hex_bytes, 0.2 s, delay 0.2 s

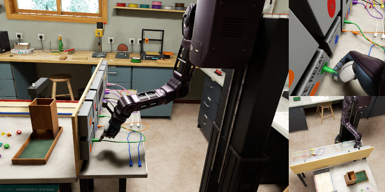R -159 532 783, -51 71 -49, -7 53 84, 0, tips 12 29 104, 14 48 105, 5 36 58, -9 35 51, -18 34 46. Base. Camera 611, 2 38 93, 100 -6 0

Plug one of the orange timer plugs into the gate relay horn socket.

79787064D7DA82E841DBC8008008008008008008007FF80D7FD807811800800800800800800
